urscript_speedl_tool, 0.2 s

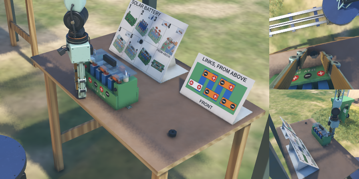R -210 954 1445, 1 100 0, -31 0 95, 56. Base. Camera 1787, 2 55 84, 100 -3 0

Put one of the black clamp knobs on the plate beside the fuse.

speedl(in_tool([0.002, 0.001, 0.014, -0.02, 0.01, 0.00]), a=5)
rq_move(232)
set_base([0.000, 0.000, 0.00])
